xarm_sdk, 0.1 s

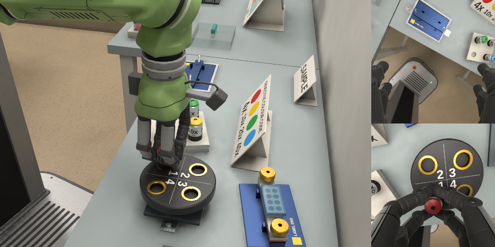R 573 -71 74, 0 0 -100, 17 -99 0, 0, tips 19 -5 146, 18 6 147, -18 6 146, -18 -6 146. L 326 199 222, 22 0 -98, 69 -71 15, 126, tips 18 74 147, 18 -74 147, -18 -74 147, -18 74 147. Camera 827 -467 481, -39 70 -60, 87 49 2
right.set_servo_cartesian([573.3, -70.5, 73.8, -180.0, 0.2, 9.7])
right.set_gripper_position(0)
right.move_thumb(18.9, -5.4, 146.5)
right.move_index(18.4, 6.3, 146.7)
right.move_middle(-18.4, 5.9, 146.5)
right.move_ring(-18.4, -5.8, 146.3)
left.set_servo_cartesian([326.2, 199.2, 221.9, 171.2, -8.8, 45.4])
left.set_gripper_position(850)
left.move_thumb(18.4, 74.0, 146.6)
left.move_index(18.4, -74.1, 146.5)
left.move_middle(-18.4, -74.1, 146.5)
left.move_ring(-18.4, 74.1, 146.5)

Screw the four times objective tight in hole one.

right.set_servo_cartesian([573.3, -71.0, 74.1, -180.1, -0.3, -18.3])
right.move_thumb(18.5, 3.6, 142.5)
right.move_index(18.4, -7.5, 140.0)
right.move_middle(-18.4, -7.2, 140.7)
right.move_ring(-18.4, 7.1, 140.6)
left.set_servo_cartesian([325.9, 198.9, 222.1, 171.2, -8.9, 45.4])
